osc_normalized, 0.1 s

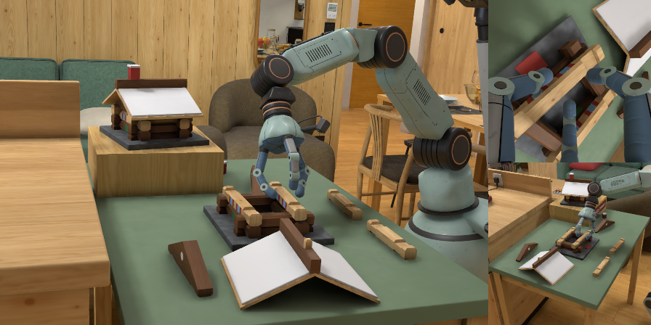R 499 431 82, -9 59 -80, 81 52 29, 46, tips 0 -31 147, 27 16 147, -27 15 146. Base. Camera 736 1568 426, -12 -96 -25, -99 11 6

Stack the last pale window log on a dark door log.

[0.001, -0.001, -0.017, 0.002, -0.004, -0.007, 0.35, 0.000, 0.000, 0.000, 0.000, 0.000, 0.000, 0.000, 0.000, 0.000, 0.000, 0.000, 0.000]
